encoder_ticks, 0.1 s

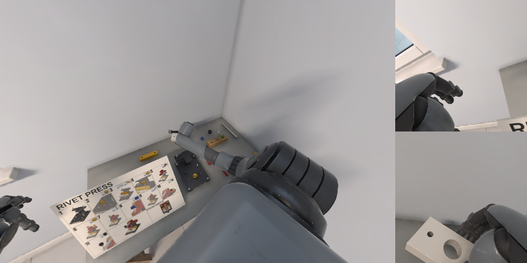R joints 11 26 -13 75 0 -53 68, 616 -399 852, 14 13 -98, 71 -70 1, 50, tips 18 16 124, 27 83 125, 6 82 125, -14 42 56. L joints 13 51 -23 122 25 -80 53, 557 267 1057, 0 -1 -100, -98 -18 0, 96, tips 17 13 122, 29 -106 123, 6 -107 125, -18 -107 121. Torso joints 793. Base. Head -44 47. Camera 108 -56 1548, 49 -48 -73, -70 -71 0
2177,2349,1899,2903,2043,1441,2820,50,18,16,124,27,83,125,6,82,125,-14,42,56,2201,2632,1784,3432,2335,1134,2655,96,17,13,122,29,-106,123,6,-107,125,-18,-107,121,793,0,0,2048,1543,2579

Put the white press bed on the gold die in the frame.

2155,2383,1923,3023,2099,1362,2761,35,20,46,116,26,71,124,6,63,120,-13,42,57,2200,2632,1785,3433,2335,1134,2656,96,17,13,122,29,-106,123,6,-107,125,-18,-107,121,793,0,0,2048,1543,2579
